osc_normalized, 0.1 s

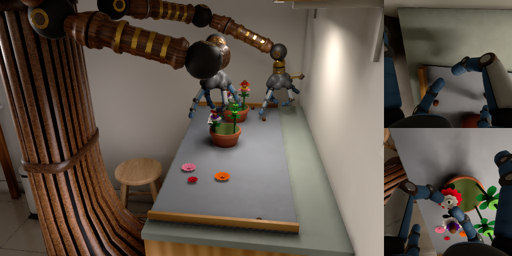R 519 183 986, 0 0 -100, 61 -80 0, 27, tips 0 -24 163, 122 0 174, 0 23 163, -121 0 174. L 826 517 895, 11 11 -99, 72 -70 0, 26, tips 0 23 163, 144 0 159, 0 -23 163, -145 0 159. Base. Camera 631 -1174 1511, -15 90 -41, 99 15 -3

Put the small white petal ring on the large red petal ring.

[0.000, 0.000, 0.000, 0.000, 0.000, 0.000, 0.87, 0.000, 0.000, 0.000, -0.006, 0.000, 0.006, 0.002, 0.008, 0.004, 0.000, 0.000, 0.000, -0.024, -0.031, -0.005, 0.000, 0.000, 0.000, 0.74, 0.000, 0.000, 0.000, 0.000, 0.000, 0.000, 0.000, 0.000, 0.000, 0.000, 0.000, 0.000, 0.000, 0.000, 0.000]
